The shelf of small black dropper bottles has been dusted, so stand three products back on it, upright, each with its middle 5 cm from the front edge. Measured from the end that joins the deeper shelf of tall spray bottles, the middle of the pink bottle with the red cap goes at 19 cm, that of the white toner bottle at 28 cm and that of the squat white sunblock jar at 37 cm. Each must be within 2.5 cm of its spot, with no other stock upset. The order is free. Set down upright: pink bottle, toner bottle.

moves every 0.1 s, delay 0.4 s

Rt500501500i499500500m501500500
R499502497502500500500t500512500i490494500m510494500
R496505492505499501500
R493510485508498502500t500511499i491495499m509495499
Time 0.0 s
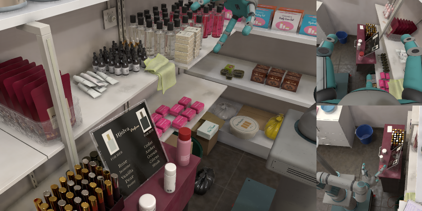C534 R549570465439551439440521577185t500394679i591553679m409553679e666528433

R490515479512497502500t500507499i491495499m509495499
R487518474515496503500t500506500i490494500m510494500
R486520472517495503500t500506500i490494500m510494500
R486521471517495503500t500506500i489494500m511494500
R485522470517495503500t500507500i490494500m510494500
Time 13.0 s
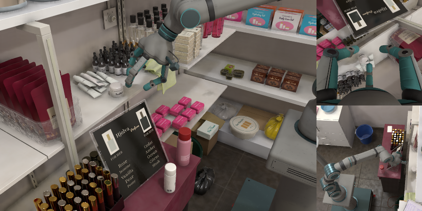C534 R483611450446584496416446493068t500456678i538522679m462522679e626531444

R527528463499492500500
R525534466500492500500
R523537468499492501500
R521540472499492501500
R519539475499492501500
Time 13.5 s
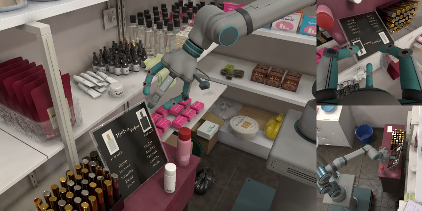C534 R501617426446583488419445482068t500456678i538522679m462522679e641528443

R516536479499493500500
R513530483499495500500
R509521488500496501500
R506514491
R503507495499499500500
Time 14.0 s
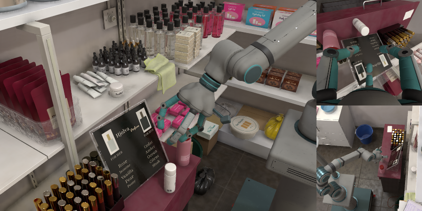C534 R513637409447582480423443470068t500456678i538522679m462522679e643529443

hold
hold
R499507499501500498500t500501500i499499500m502498499
R498515498502499497500i497498499m504497499
R496524497502499497500t500506499i492495498m509495497
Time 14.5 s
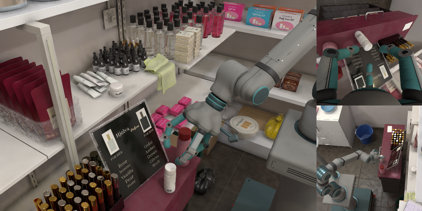C534 R517648403448582477425443466068t500456678i538522679m462522679e641531441

R494530496501500498500t500501500i498499500m502499500
R493532496t500506499i493496498m507496498
R492528496t500498501i503502502m496502502
R494524497i503502501
R495518498t500497501
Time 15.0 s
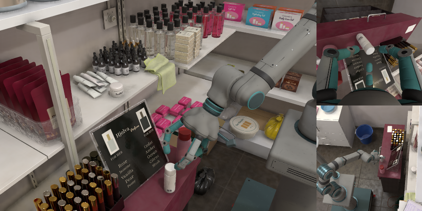C534 R517654402451584478424446464062t500458678i535520678m466520678e636532438

R497513499
R498508499
R499503499
hold
R500500500
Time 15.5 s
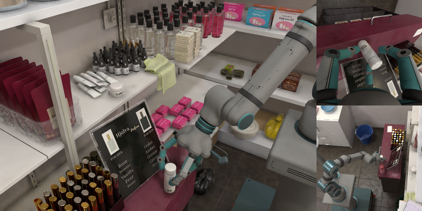C534 R513669400452585478423447464062t500458679i535521679m465520679e624537433

hold
Rt500505500i496497500m505497500
hold
Rt500505500
Rt500505500i496498500m505497500
Rt500505500i496498500m505497500
Rt500505500i496498500m505497500
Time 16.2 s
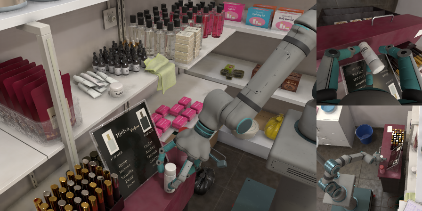C534 R512671400452585478423447465062t500459679i535521679m465520679e622537432

Rt500505500i496498500m505497500
Rt500505500i496498500m505497500
Rt500505500i496498500m505497500
Rt500505500i496497500m500500499
Rt500499500i496497500
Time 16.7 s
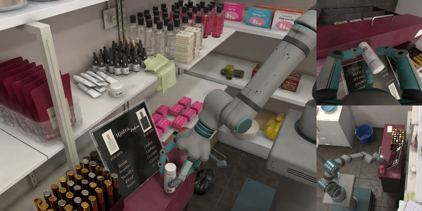C534 R512671400451585478423447465045t500468679i529517679m473516679e623537432

Rt500503499i497498499m506497498
Rt500507497i492495496m511493496
Rt500510496i490494494m514492494
Rt500510495i487493493m514492493
Ri488494494
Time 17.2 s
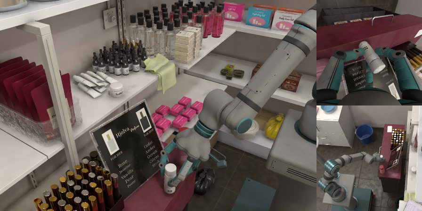C534 R513671400452585478423447465037t500473679i525515679m476514679e623537432

hold
Rt500509496m512492494
hold
R500498500
R501490500
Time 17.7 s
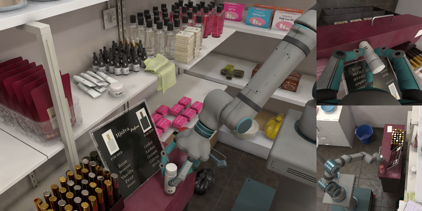C534 R512671400452585478423447465032t500475678i524513678m479512679e623537432

R502479500500501500500
R502464500500502500500i487495494m514494493
R503453501500503499500m513494494
R502447504500503499500t500509496i486495493m515493492
R501445508500503500500t500511495i484494492m516492491
R499445512500504500500t500512495i482493491m518491490
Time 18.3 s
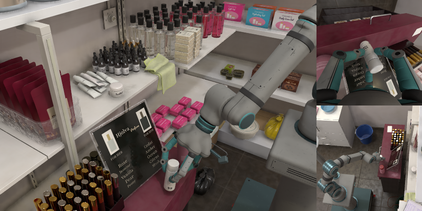C534 R513665400451585479423447465031t500475678i524512678m479511679e625536434

R496446515500504499500
R494447519500504499500
R492449523500504500500
R489452527500504500500
R487456532501504499500
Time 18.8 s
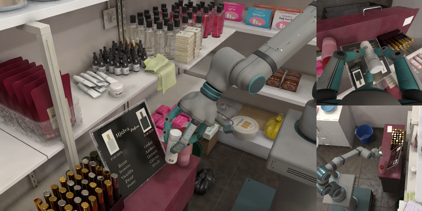C534 R513636404450585481421447470030t500476678i524512678m479511678e641530441

R485461537501505498500
R483468542500507498500
R482476547500508498500m519492490
R481485549501508497500
R480493550501509497500
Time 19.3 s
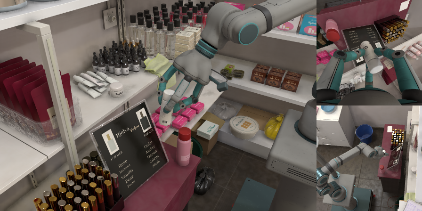C534 R508610419450585485418447476030t500476678i524513678m479511678e647528444

R479500551500510497500
R479505551500510497500
R480509551501510497500
R480512550501511497500
R481514549501511498500
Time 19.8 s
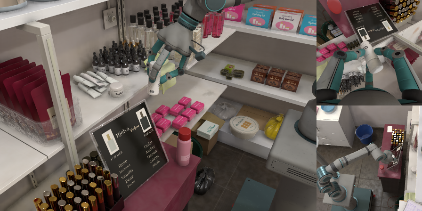C534 R498602445453588492413452489030t500476678i524513678m479512678e639528444

R481517547502510498500
R483518544502509498500
R486516537501508499500
R488513530501507500500
R492510521501505500500
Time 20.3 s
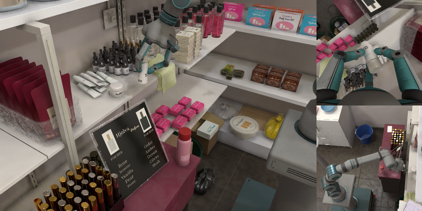C534 R487608473457590501410457506030t500476678i524513678m479512678e622531447

R495506513
R497501506501501500500
R499500501t501510495i482493492m520492489
hold
hold
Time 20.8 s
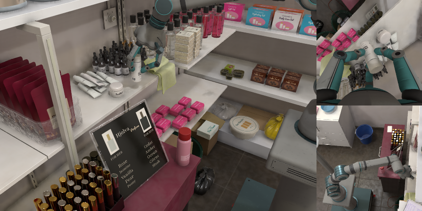C534 R480616490460591507410460517030t500476678i524513678m479512678e610537452

R495503504
R490507509501500499500
R488513512501500498500
R487515512501500498500
R490516509
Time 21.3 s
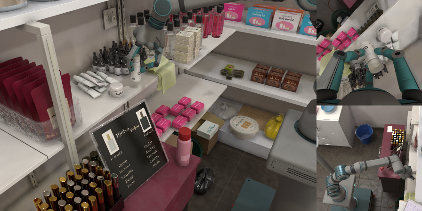C534 R479616491460591508410459517030t500476678i524513678m480512678e609538452

R494514505
R498510502
R500508501t501510495i481494491
hold
R500502500
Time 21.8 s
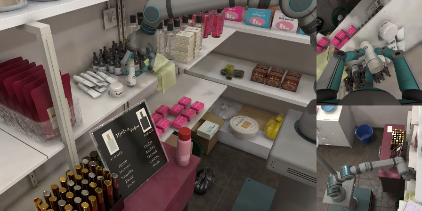C534 R473624497463592509409462516030t500476678i524513678m480512678e600543455

Rt501509496
hold
R500503500500500499500t501507497i485495493m515493492
Rt500502499i495498498m505498498
Rt500499500i501501500m499501500
Rt500497500i503502500m497502500
Rt500495500i504502500m496502500
Rt500485500i511507500m487507500
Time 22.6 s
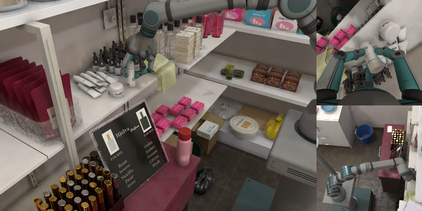C534 R473626497463592509409462516030t500477678i524513678m480512678e599544455

Ri509506500
Rt500491501i505504501m491505501
hold
Rm499500500
hold
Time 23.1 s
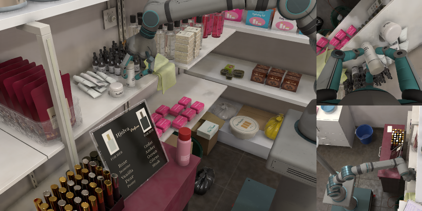C534 R473627497463593509409462516043t500470678i529516678m474515678e599544455

hold
R502491500500499501500t500488500i510505500m490506500
R504481499500499502500
R506468498500498504500
R510461496500497504500t500497500
R517457489500497505500
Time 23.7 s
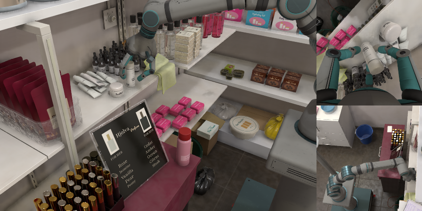C534 R473627497463593509409462516060t500461679i534520679m466520679e599544455

R524465480500496506500
R529477471500496506500
R533489464500496505500
R535498461500496504500
R535502462499496503500
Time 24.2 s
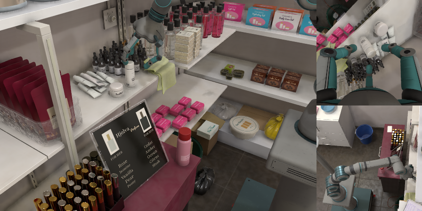C534 R479608493455589507412454512082t500449679i544525679m456525679e609537453

R534508462499495502500
R533511462500494501500
R533515463500493501500
R532518464499492500500
R531522465499492500500
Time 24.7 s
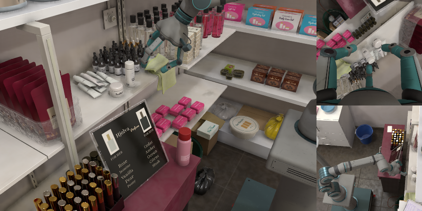C534 R497604473446584503416446505082t500449679i544525679m456525679e636528447

R529525466499493500500
R528528468499493500500
R527532470499492500500e517500504
R525532473500492501500
R522532475500493501500
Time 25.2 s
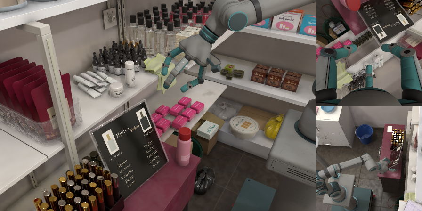C534 R515614453444583496417444494082t500449679i544525679m456525679e656528446

R518527479499495500500
R514522484499496500500
R510515489499496500500
R507510493
R503505497500499500500
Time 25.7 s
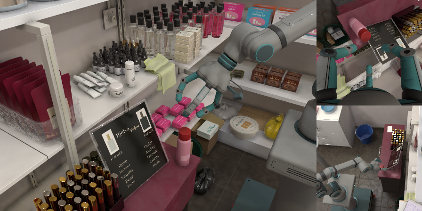C534 R528631438444582489419443483082t500449679i544525679m456525679e665529448

hold
hold
hold
R498507500500500498500t500503499i496498499m503498499
R496516499501500496500t500507498i490495497m509495498
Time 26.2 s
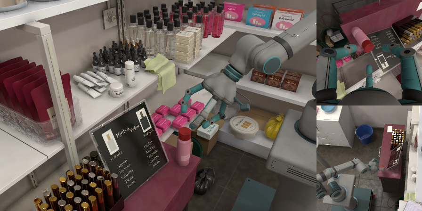C534 R532637434444582486420443480082t500449679i544525679m456525679e666530449

R493527498501500496500t500503499i495498498m504498499
R491534498t500499501i501501501m499501501
R491536498m496502501
R491532498500500500500t500498501i504502501
R492527498
R494521499
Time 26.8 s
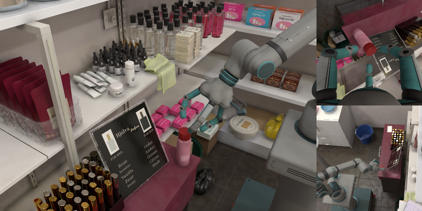C534 R530644433448585487418447480070t500454677i538522677m462522678e659529448

R496515499
R497509499
R499505500
hold
R500499500
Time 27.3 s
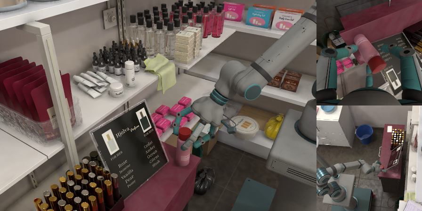C534 R526661432449585487417448480078t500451679i542524679m458524679e643531444

hold
hold
hold
Rt500505500i496498500m504498500
hold
Rt500505500m504498500
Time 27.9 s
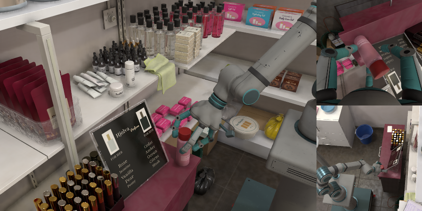C534 R525663432449585487418447480078t500451679i542524679m458524679e640531443

Rt500505500i496498500m504498500
Rt500505500i496498500m504498500
Rt500505500i496498500m504498500
Rt500505500i496498500m504498500
Rt500505500i496498500m504498500
Rt500501500i496498500m504498500
Rt500499500i496498500m504498500
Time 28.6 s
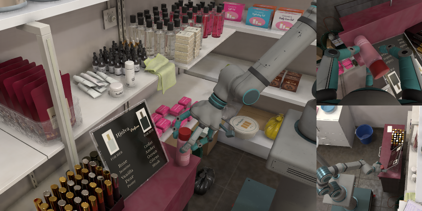C534 R525663432449585487418447480065t500459679i537521679m463521679e641531443

Ri496498500m504498500
Ri497498500m504498500
Ri500499500m504498500
Ri501500500m504497500
Rt500504498i496497498m504498498
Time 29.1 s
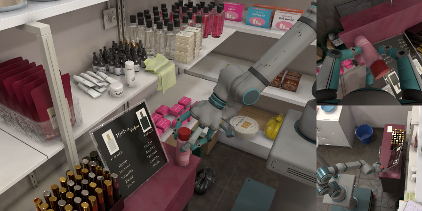C534 R525663432449585487418447480054t500463679i531518679m469518679e641531443

Rt500510496i488493495m510494495
Rt500515495i482490492m516490492
Rt500514495i482490491m516490491
Ri482491492
Rm516491492
Rm516492492
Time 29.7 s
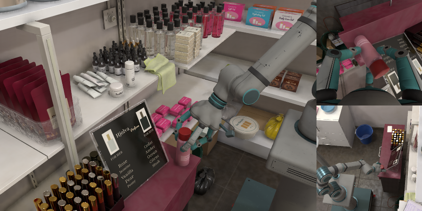C534 R525663432449585487418447480048t500464678i530516678m473516678e641531443

Ri483490492
hold
R500495500
R501486500500502500500
R501473503500503500500i482491492m516495493
R502460506500504500500
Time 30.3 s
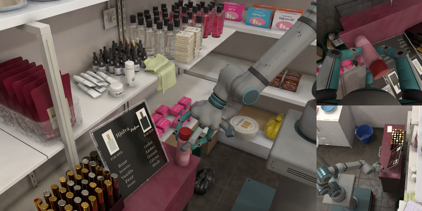C534 R525663432449585487417447480046t500465678i529516678m473514678e641531443

R501452511500505500500
R500450517500506500500
R499450523500506500500t500510496i481491491m517496493
R498452527500506500500
R496454530500506500500
